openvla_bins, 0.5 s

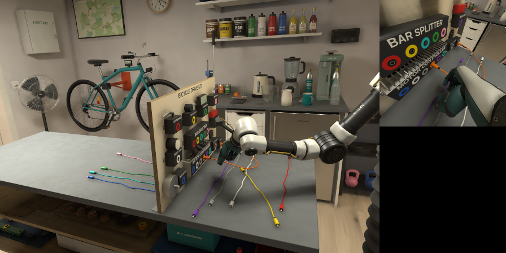R 118 152 1115, -45 87 23, 13 -19 97, 12, tips 17 28 107, 17 66 108, 6 43 74, -10 40 66, -22 39 59. Base. Camera 560, -5 -96 -29

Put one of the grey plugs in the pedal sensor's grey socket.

130 131 124 129 119 126 31 128 128 128 128 128 128 128 128 128 128 128 128 128 128 128 128 128 128
